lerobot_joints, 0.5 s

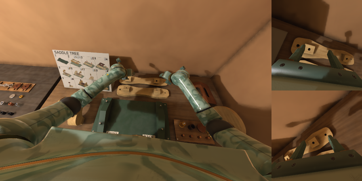R joints 30 18 -32 81 37 -67 -110, 593 -174 104, 64 16 -75, -23 -89 -38, 76. L joints 37 19 -46 81 35 -68 -111, 593 120 118, 65 -15 -74, 2 -98 22, 76. Torso joints 486. Base. Camera 96 7 650, 54 6 -84, 11 -99 0
{"right_j1.pos": 30.1, "right_j2.pos": 18.4, "right_j3.pos": -32.5, "right_j4.pos": 81.1, "right_j5.pos": 37.2, "right_j6.pos": -66.6, "right_j7.pos": -110.1, "right_grip.pos": 69, "left_j1.pos": 36.9, "left_j2.pos": 18.5, "left_j3.pos": -46.2, "left_j4.pos": 81.5, "left_j5.pos": 34.9, "left_j6.pos": -68.1, "left_j7.pos": -111.0, "left_grip.pos": 69, "t1.pos": 486.0, "forward.pos": 0.0, "left.pos": 0.0, "turn_left.pos": 0.0}

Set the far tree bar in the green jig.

{"right_j1.pos": 35.9, "right_j2.pos": 11.0, "right_j3.pos": -45.7, "right_j4.pos": 69.7, "right_j5.pos": 11.4, "right_j6.pos": -58.8, "right_j7.pos": -115.2, "right_grip.pos": 69, "left_j1.pos": 37.9, "left_j2.pos": 14.1, "left_j3.pos": -51.4, "left_j4.pos": 70.1, "left_j5.pos": 12.2, "left_j6.pos": -59.5, "left_j7.pos": -108.0, "left_grip.pos": 69, "t1.pos": 486.0, "forward.pos": 0.0, "left.pos": 0.0, "turn_left.pos": 0.0}
